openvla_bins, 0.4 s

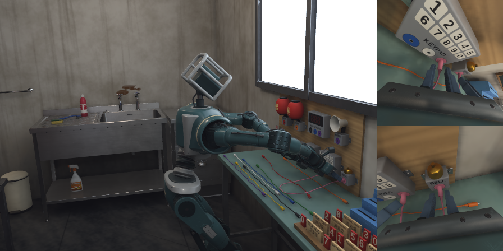R 706 248 1645, 77 57 28, 20 19 -96, 24. L 680 227 1758, 85 52 -12, 13 -43 -89, 24. Base. Camera 717, -4 -98 -22

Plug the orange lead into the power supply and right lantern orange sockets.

112 118 119 131 161 136 92 94 87 170 153 93 133 83 128 128 128
